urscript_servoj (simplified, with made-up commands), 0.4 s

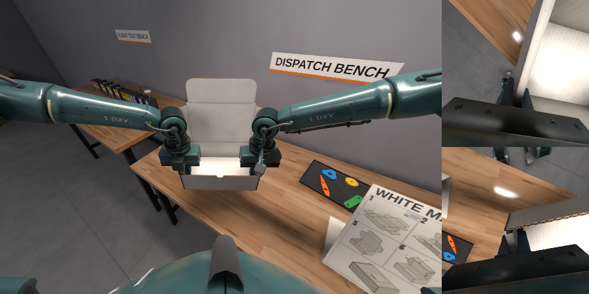R joints 113 26 -123 105 -74 65 -111, 427 -105 989, -1 -1 -100, -1 100 -1, 9. L joints 110 33 -118 108 -79 69 -110, 427 125 991, 1 0 -100, 1 -100 0, 9. Torso joints 447. Base. Head 1 40. Camera 114 1 1384, 76 2 -64, 2 -100 0
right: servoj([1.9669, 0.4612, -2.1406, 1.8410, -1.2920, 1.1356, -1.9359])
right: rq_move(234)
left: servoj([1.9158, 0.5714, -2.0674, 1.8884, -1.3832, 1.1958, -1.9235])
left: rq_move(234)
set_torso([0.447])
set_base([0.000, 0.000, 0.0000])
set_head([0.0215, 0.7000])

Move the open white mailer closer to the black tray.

right: servoj([1.9691, 0.4533, -2.1427, 1.8417, -1.2965, 1.1375, -1.9276])
right: rq_move(254)
left: servoj([1.9163, 0.5737, -2.0644, 1.8888, -1.3783, 1.1944, -1.9254])
left: rq_move(245)
set_base([0.005, -0.013, 0.0277])
set_head([0.0205, 0.6995])
